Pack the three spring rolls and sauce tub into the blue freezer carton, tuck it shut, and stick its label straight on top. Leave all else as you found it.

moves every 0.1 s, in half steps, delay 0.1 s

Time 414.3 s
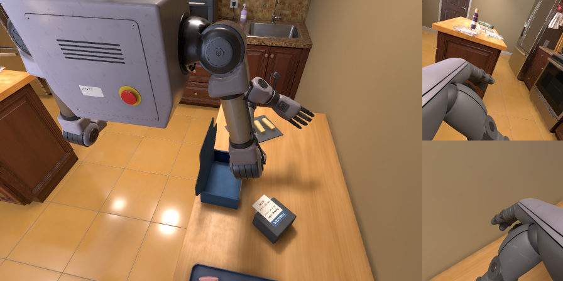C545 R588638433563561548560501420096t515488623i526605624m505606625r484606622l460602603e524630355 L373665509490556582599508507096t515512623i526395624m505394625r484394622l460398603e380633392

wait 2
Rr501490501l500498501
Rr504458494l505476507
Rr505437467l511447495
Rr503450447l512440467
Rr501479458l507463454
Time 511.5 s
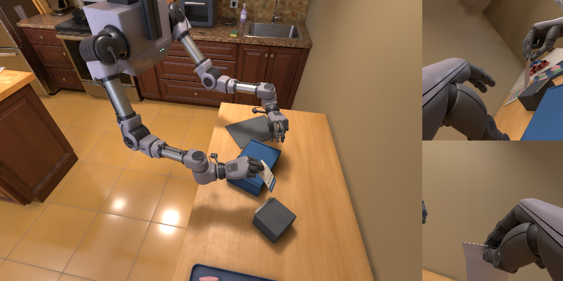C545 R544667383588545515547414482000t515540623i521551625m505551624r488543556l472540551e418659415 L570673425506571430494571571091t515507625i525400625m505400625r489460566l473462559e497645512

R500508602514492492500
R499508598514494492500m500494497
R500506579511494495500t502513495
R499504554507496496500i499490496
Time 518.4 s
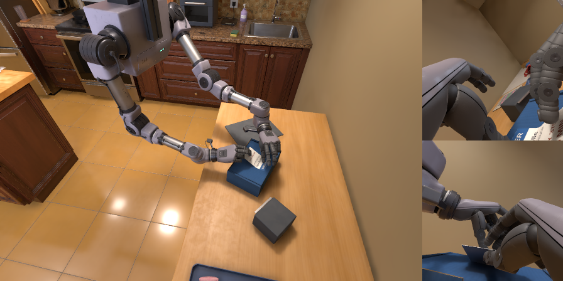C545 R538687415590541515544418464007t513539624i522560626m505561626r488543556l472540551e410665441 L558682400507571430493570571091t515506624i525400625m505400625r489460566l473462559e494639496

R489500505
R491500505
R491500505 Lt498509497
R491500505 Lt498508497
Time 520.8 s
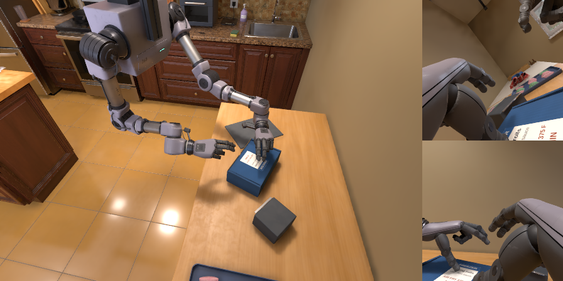C545 R512669405581555521558431455069t515505624i524589625m505589625r489540566l473538559e391665449 L550682405495569428505572569088t514503625i525400625m505400625r489460566l473462559e493642500

L481492507496506501500t503506499
L466490518494518502500
L456494529492526502500t499501500
L464506527494524502500t498499500
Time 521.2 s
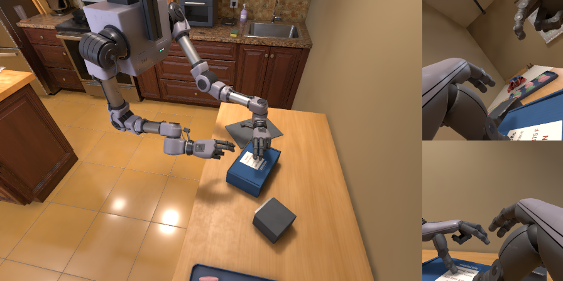C545 R512669405581555521557431455070t515504624i524589625m505589625r489540566l473538559e391665449 L545681407491568427509573567092t517508624i525400625m505400625r489460566l473462559e491644501

L476514517496514501500
L489514505
L494512502
L496512499501502502500
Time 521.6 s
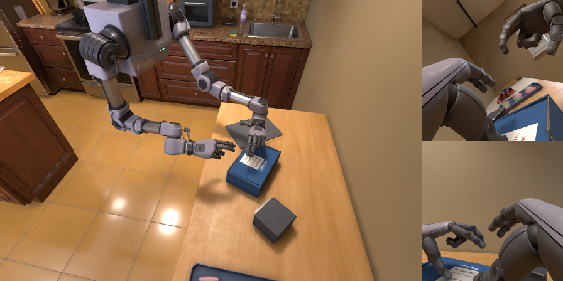C545 R512669405581554521557431455070t515504624i524589625m505589625r489540566l473538559e392665449 L540682411482566427517575564089t514504624i525400625m505400625r489460566l473462559e492644503

Lt501504500
hold
L493506498t501506499
L493490498t501508498
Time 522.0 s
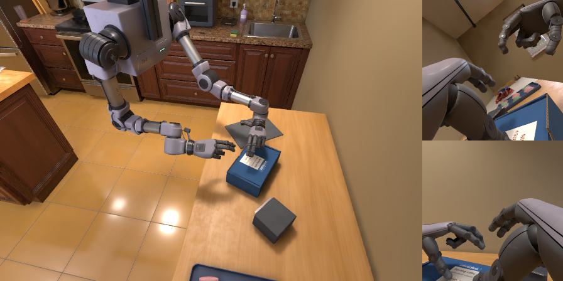C545 R512669405581554521557431455070t515504624i524589625m505589625r489540566l473538559e392665449 L540682411481566428517575564087t515502626i525400625m505400625r489460566l473462559e493644503

L497474503498498501500
L507458525498496501500
L519454551498494501500t500499500
L527458571498492501500
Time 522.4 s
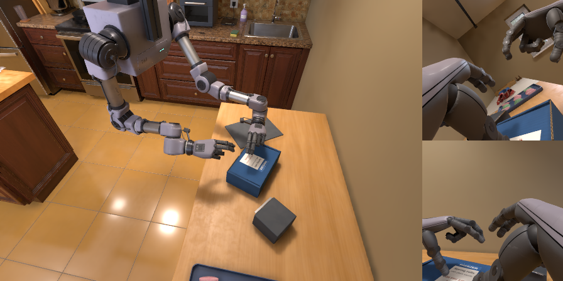C545 R512669405581555521557431455070t515504624i524589625m505589625r489540566l473538559e392665449 L540677413482566427516575564094t515509624i525400625m505400625r489460566l473462559e489647504

L530460583496490501500t500497501
L531460585496490501500
L530464581498490501500
L523472560498492501500
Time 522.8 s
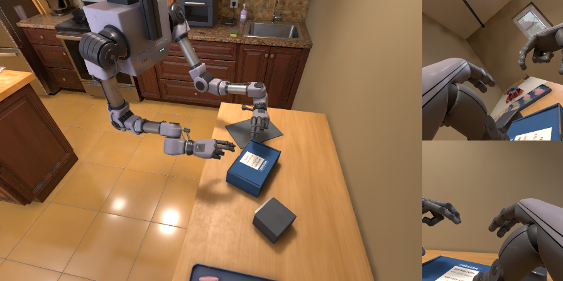C545 R512669405581554521557431455070t515504624i524589625m505589625r489540566l473538559e391665449 L546668429487565425512576564091t516507625i525400625m505400625r489460566l473462559e487653517

L516480541498494501500
L509490523
hold
hold
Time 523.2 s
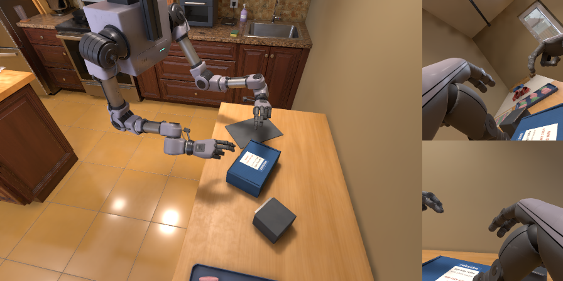C545 R512669405581554521557431455070t515504624i524589625m505589625r489540566l473538559e391665449 L550664439490564424509577564091t516506625i525400625m505400625r489460566l473462559e487655525

hold
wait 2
L501500502
hold
hold
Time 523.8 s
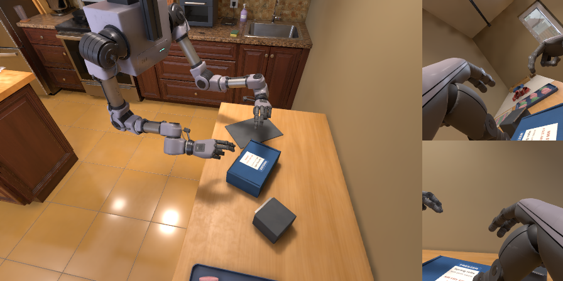C545 R512669405581554521557431455070t515504624i524589625m505589625r489540566l473538559e392665449 L550664439490564424509577564091t516506625i525400625m505400625r489460566l473462559e488655526

hold
hold
hold
hold
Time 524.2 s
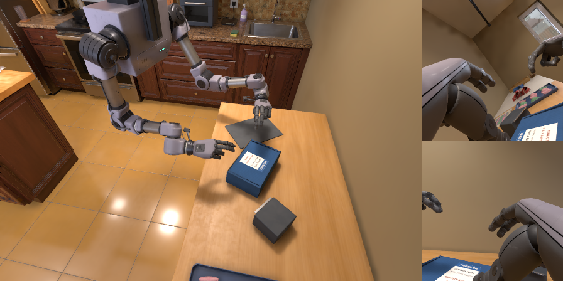C545 R512669405581554521557431455070t515504624i524589625m505589625r489540566l473538559e392665449 L550664439490564424509577564091t516506625i525400625m505400625r489460566l473462559e488655526

hold
hold
hold
hold
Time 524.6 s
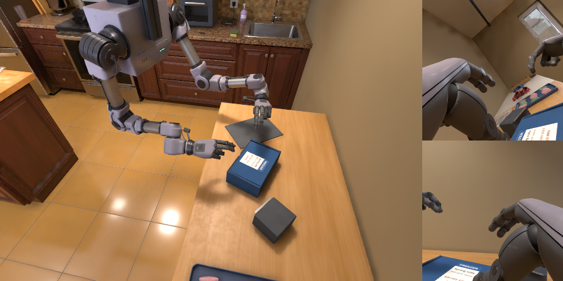C545 R512669405581554521557431455070t515504624i524589625m505589625r489540566l473538559e392665449 L550664439490564424509577564091t516506625i525400625m505400625r489460566l473462559e488655526

done
